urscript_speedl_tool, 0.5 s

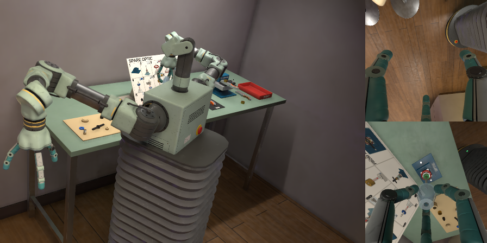R 46 790 2053, 0 100 0, -32 0 -95, 36, tips 0 -26 146, 23 13 146, -22 13 146. L -327 730 980, 0 100 0, 47 0 88, 142, tips 0 82 147, 71 -41 147, -71 -41 147. Base. Camera 987, 8 45 89, 98 -18 0

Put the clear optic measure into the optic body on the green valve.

speedl(in_tool([-0.001, 0.004, 0.092, 0.00, 0.00, 0.00]), a=5) # right
rq_move(217) # right
set_thumb([0.000, 0.000, 0.000]) # right
set_index([0.000, 0.000, 0.000]) # right
set_middle([0.000, 0.000, 0.000]) # right
speedl(in_tool([0.000, 0.000, 0.000, 0.00, 0.00, 0.00]), a=5) # left
rq_move(0) # left
set_thumb([0.000, 0.000, 0.000]) # left
set_index([0.000, 0.000, 0.000]) # left
set_middle([0.000, 0.000, 0.000]) # left
set_base([0.000, 0.000, 0.000])
